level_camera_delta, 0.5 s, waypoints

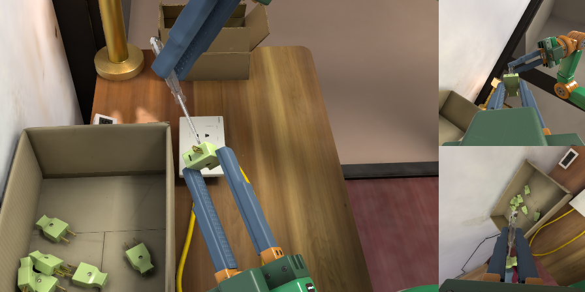R -40 338 399, -54 79 -29, 61 61 51, 12. L -3 380 303, -36 -31 88, 82 -55 15, 25. Camera 642, 1 75 66, 100 -1 0

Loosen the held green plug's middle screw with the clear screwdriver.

R500500500501501501488 L500500501502502495475
